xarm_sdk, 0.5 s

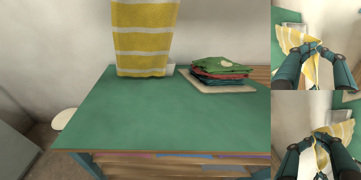R 617 -151 431, 82 -1 -58, -58 -1 -82, 0, tips 0 -9 145, 12 3 146, -12 4 147. L 618 60 418, 82 0 -58, 58 1 82, 0, tips 0 10 144, 12 -4 146, -12 -5 146. Base. Head 0 36. Camera 196 0 258, 81 0 -58, 0 -100 0
right.set_servo_cartesian([617.3, -151.1, 430.6, -125.2, -0.5, -90.0])
right.set_gripper_position(0)
right.move_thumb(0.0, -8.7, 144.9)
right.move_index(11.5, 3.5, 146.5)
right.move_middle(-11.5, 4.4, 146.6)
left.set_servo_cartesian([618.2, 60.2, 417.8, 125.2, 0.2, 90.2])
left.set_gripper_position(0)
left.move_thumb(0.0, 9.8, 144.4)
left.move_index(11.5, -4.2, 146.1)
left.move_middle(-11.5, -4.6, 146.1)
base.move(0.0, 0.0, 0.0)
head.move(0.1, 35.6)

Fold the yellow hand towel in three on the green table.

right.set_servo_cartesian([587.7, -151.3, 404.6, -129.5, -0.6, -90.0])
right.move_thumb(0.0, 16.8, 129.9)
right.move_index(11.5, -17.2, 134.7)
right.move_middle(-11.5, -15.9, 135.4)
left.set_servo_cartesian([589.2, 60.0, 392.3, 129.5, 0.2, 90.2])
left.move_thumb(0.0, -15.1, 129.6)
left.move_index(11.5, 16.6, 134.6)
left.move_middle(-11.5, 16.1, 134.6)
head.move(0.2, 35.5)
